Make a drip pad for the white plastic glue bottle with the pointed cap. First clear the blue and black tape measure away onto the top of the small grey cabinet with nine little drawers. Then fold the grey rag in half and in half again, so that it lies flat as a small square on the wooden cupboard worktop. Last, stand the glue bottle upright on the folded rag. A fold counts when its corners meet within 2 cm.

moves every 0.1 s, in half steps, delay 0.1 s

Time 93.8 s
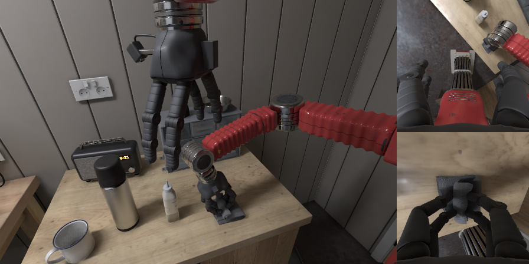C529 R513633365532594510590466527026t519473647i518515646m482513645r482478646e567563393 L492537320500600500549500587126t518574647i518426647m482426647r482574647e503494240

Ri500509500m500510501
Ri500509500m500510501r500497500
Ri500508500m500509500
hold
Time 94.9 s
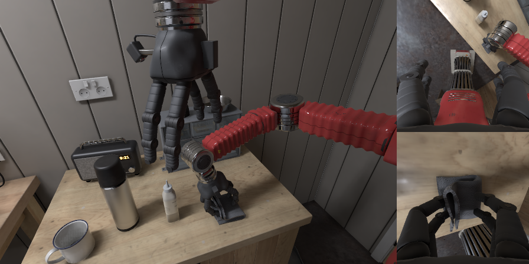C529 R512633365532594510590466527043t518471647i518529646m482529646r482471647e567563393 L492537320500600500549500587126t518574647i518426647m482426647r482574647e503494240

R478494493494500518500t500493500i500507500m500507500r500493500
R471488491492498528500t500490500i500510500m500510500r500490500
R470482489493494535500t500489500i500511500m500511500r500489500
R474468491494484539500t500489500i500512500m500512500r500488500
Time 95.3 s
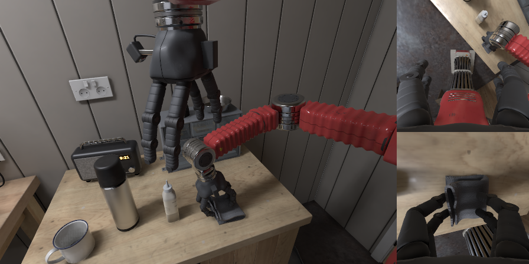C529 R508633364522597507593477528055t518465647i518535646m482535646r482465647e569563394 L492537320500600500549500587126t518574647i518426647m482426647r482574647e503494240

R480456496498472544500t500489500i500512500m500512500r500488500
R486452499502462546500m500508500
R491458502507458544500
R493468504512454538500
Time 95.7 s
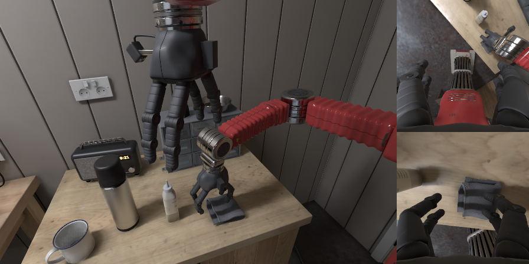C529 R503626363491599506589505545081t518451647i518548647m482548646r482452647e579561400 L492537320500600500549500587126t518574647i518426647m482426647r482574647e503494240

R492474507515450535500
R492480507516450534500
R495480507516452534500e558500518
R495480507516452534500e560498517
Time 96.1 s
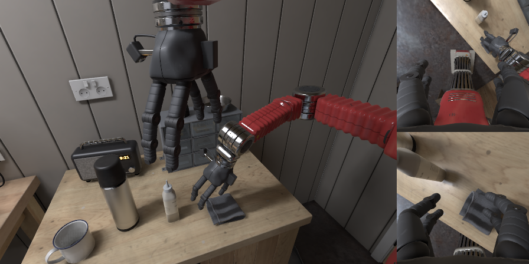C529 R500620364464593508565520573084t518450647i518550646m482549646r482450647e590560404 L492537320500600500549500587126t518574647i518426647m482426647r482574647e502494240

R492480507516450534500
R490486506516450534500
R484488509516450534500
R477492507516452534500
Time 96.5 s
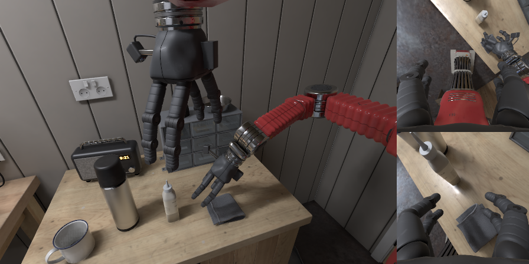C529 R497617365441581501531522593084t518450647i518550646m482549646r482450647e602561407 L492537320500600500549500587126t518574647i518426647m482426647r482574647e503494240

R470494508516450534500
R466496506516452534500
R464498507516452534500
R470498505515458529500e497492500
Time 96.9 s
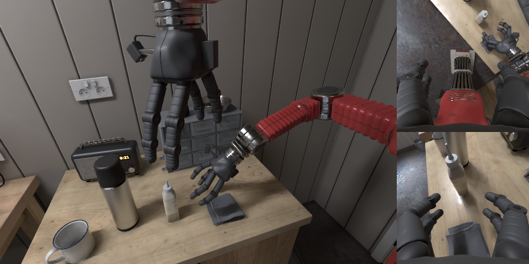C529 R491615366426566486493513599084t518450647i518550646m482549646r482450647e609564408 L492537320500600500549500587126t518574647i518426647m482426647r482574647e503494240

R476496505511466522500e492488499
R481496503509476516500e489488499
R489498502505484512500
hold
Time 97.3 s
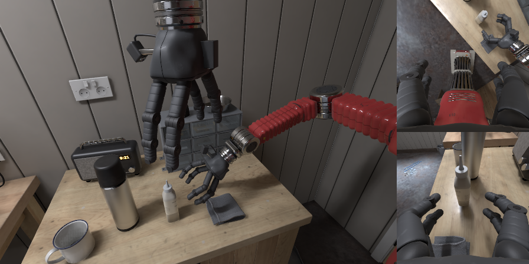C529 R485615367421555472468502595084t518450647i518550646m482549646r482450647e607562408 L492537320500600500549500587126t518574647i518426647m482426647r482574647e502494240

hold
hold
R489506494t500504500i500498500m500498500r500501500
R475514490t500507500i500494500m500494500r500504500
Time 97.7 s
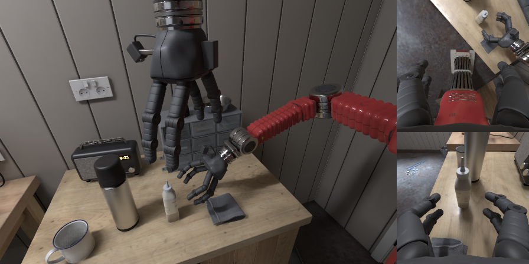C529 R484615367421553470464500593084t518450647i518550646m482549646r482450647e607562408 L492537320500600500549500587126t518574647i518426647m482426647r482574647e502494240

R460524484t500510500i500491500m500491500r500508500
R455528481500502500500t500510500i500489500m500489500r500511500
R453530480i500495500m500495500r500511500
R457526481501502502500i500495500m500495500r500505500
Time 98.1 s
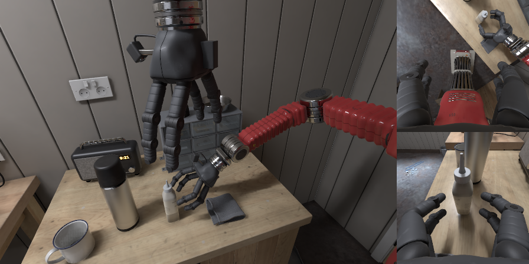C529 R476621364421553470465500594063t518461647i518540646m482540646r482459647e599565406 L492537320500600500549500587126t518574647i518426647m482426647r482574647e502494240

R465518488501502502500t500500499i500499500m500499500r500501500
R478512493t500505499i500492499m500492499r500506499
R490506495t500501500i500499500m500499500r500502500
Rt500502500i500497500m500497500r500503499
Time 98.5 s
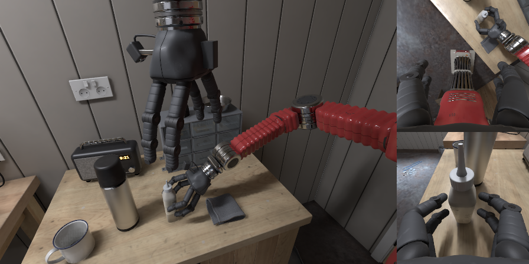C529 R470625362420553471466500594055t518465646i518536646m482535646r482464646e591569404 L492537320500600500549500587126t518574647i518426647m482426647r482574647e502494240

Rt500498501i500501501m500501501r500499500
hold
Rm500501500
hold
Rt500504500i500496500m500496500r500503500
Rt500505500i500495500m500495500r500505500
Rt500505500i500495500m500495500
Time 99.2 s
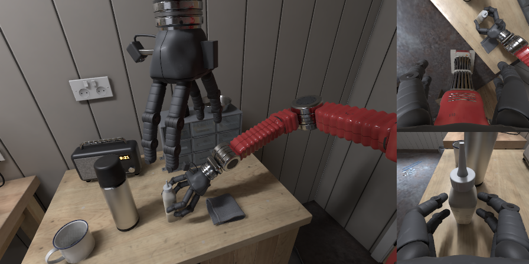C529 R469625362420553471466500594053t518466647i518535647m482534647r482466646e591570404 L492537320500600500549500587126t518574647i518426647m482426647r482574647e502494240

Rt500506500i500494500m500495500r500505500
Rt500506500i500494500m500495500r500505500
Rt500506500i500494500m500495500r500505500
Rt500506500i500494500m500495500r500505500
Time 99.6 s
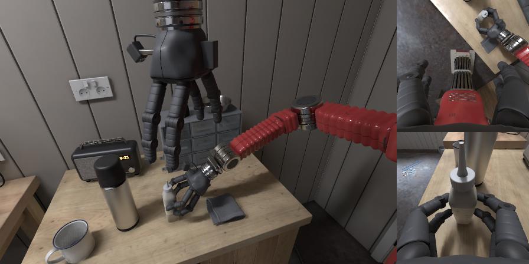C529 R469625362420553471466500594039t518473647i518528647m482528647r482472646e591570404 L492537320500600500549500587126t518574647i518426647m482426647r482574647e502494240

Rt500501500i500498500m500499500r500501500
Rt500507498i500490497m500491498r500509498
Rt500513495i500481493m500482494r500518494
Rt500518493i500475490m500475491r500524491
Ri500476491m500477492r500523492
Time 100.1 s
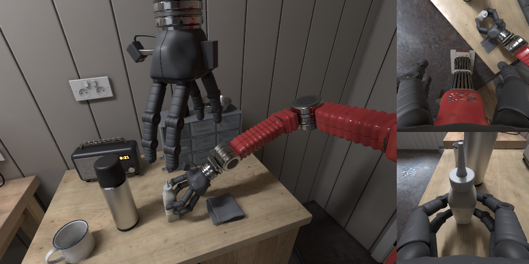C529 R469625362420553471466500594035t518475647i518526647m482526647r482474646e591570404 L492537320500600500549500587126t518574647i518426647m482426647r482574647e502494240

Rt500516494
Rm500477492
R503486500
R504468499
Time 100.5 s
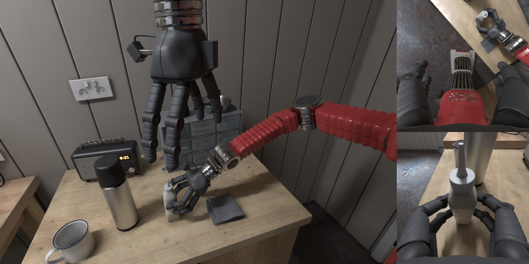C529 R469625362420553471466500594034t519476646i518526646m482526646r482474646e591570404 L492537320500600500549500587126t518574647i518426647m482426647r482574647e502494240

R516448500
R535440501e536468514
R564450503e560474517
R592466505e588484519
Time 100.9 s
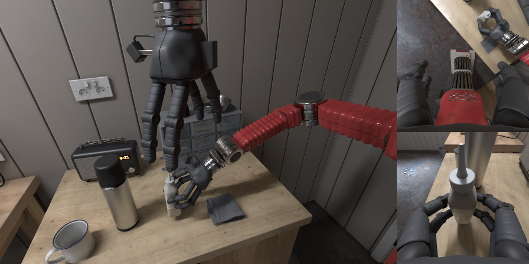C529 R473617362420553471466500594034t519476646i518526646m482526646r482474646e595566405 L492537320500600500549500587126t518574647i518426647m482426647r482574647e502494240

R610480505e607492516
R615488504e609494509
R613490502e610492502
R612494504e614488497
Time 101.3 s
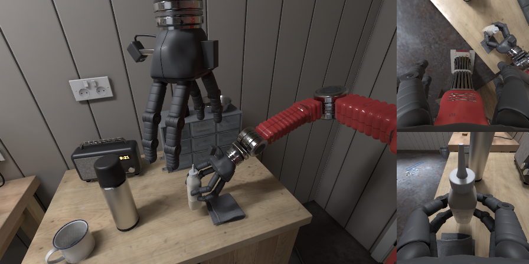C529 R492612363420553472466499594034t519476646i518526646m482526646r482474646e615563408 L492537320500600500549500587126t518574647i518426647m482426647r482574647e502494240

R596502504
R571518502
R541530499
R520534499
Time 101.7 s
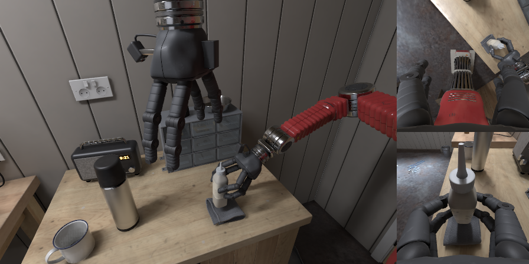C529 R512614364420553472466499594034t519476646i518526646m482526646r482474646e634562407 L492537320500600500549500587126t518574647i518426647m482426647r482574647e502494240

R507524499
R502510499
hold
hold
